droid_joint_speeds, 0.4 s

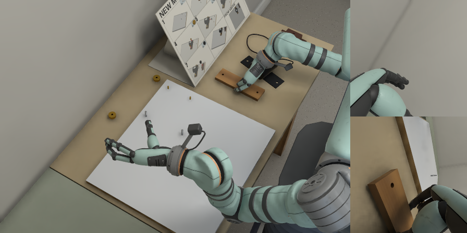R joints 2 30 2 112 82 -79 -62, 429 -277 16, 49 -8 -87, 15 99 0, 30, tips 13 9 105, 12 66 105, 5 37 55. L joints 44 -2 29 141 39 -110 104, 512 283 417, 84 -52 -17, -53 -85 -1, 81, tips 13 10 103, 18 -89 104, 3 -89 105. Torso joints 224. Base. Camera 152 782 1336, 26 -52 -82, -90 -44 0

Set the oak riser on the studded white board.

[0.16, 0.09, -0.08, 0.17, -0.02, -0.13, 0.39, 0.82, 0.000, 0.000, 0.000, 0.000, 0.000, 0.000, 0.000, 0.000, -0.004, 0.00, 0.00, 0.00, 0.00, 0.00, 0.00, 0.00, 0.00, 0.000, 0.000, 0.000, 0.000, 0.000, 0.000, 0.000, 0.000, 0.000, 0.000, 0.000, 0.000, 0.000]
